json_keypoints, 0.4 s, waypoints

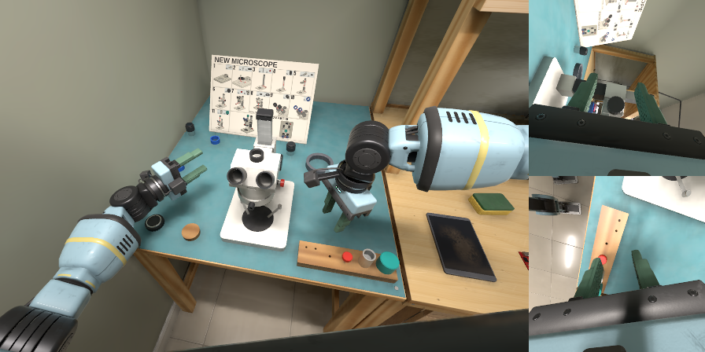R 434 -199 166, -2 9 -100, 97 24 0, 44. L 663 125 161, 64 -77 3, -3 2 100, 56. Base. Head -6 47. Camera 136 -8 646, 68 -7 -73, -10 -99 0
{"right": {"points": [436.8, -209.7, 285.5, 403.3, -206.6, 166.0, 465.2, -191.6, 165.9]}, "left": {"points": [586.2, 217.8, 156.8, 661.7, 126.1, 198.5, 663.9, 124.9, 122.5]}, "base": [0.0, 0.0, 0.000], "head": [-0.100, 0.820]}

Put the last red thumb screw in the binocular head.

{"right": {"points": [393.4, -248.9, 199.9, 362.3, -254.9, 79.9, 424.1, -239.9, 80.0]}, "left": {"points": [586.2, 217.6, 157.2, 661.7, 125.9, 198.9, 664.0, 124.7, 123.0]}}
